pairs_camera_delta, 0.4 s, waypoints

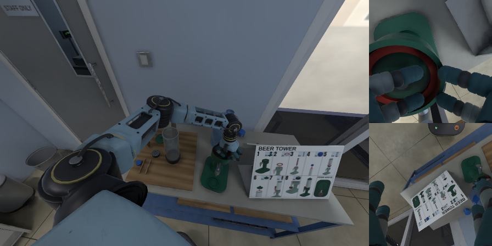R 349 52 78, 0 74 68, -75 -45 49, 112, tips 19 -66 131, 19 66 131, -19 66 131, -19 -66 131. L 228 178 651, 13 80 59, 78 29 -56, 14, tips 19 15 108, 19 -15 108, -19 -15 108, -19 15 108. Base. Head 41 42. Camera 745, 0 -74 -68

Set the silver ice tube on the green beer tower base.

R: position x=+0 y=+0 z=+0 rotation rx=-0.1 ry=+0.0 rz=+0.0 | L: position x=+0 y=-36 z=-33 grip=+4 thumb thumb_x=+0 thumb_y=+2 thumb_z=+1 index index_x=+0 index_y=-2 index_z=+1 middle middle_x=+0 middle_y=-2 middle_z=+1 ring ring_x=+0 ring_y=+2 ring_z=+1 | base forward=+0 left=+0 turn_left=+0.0 | head pan=-0.1 tilt=+0.0
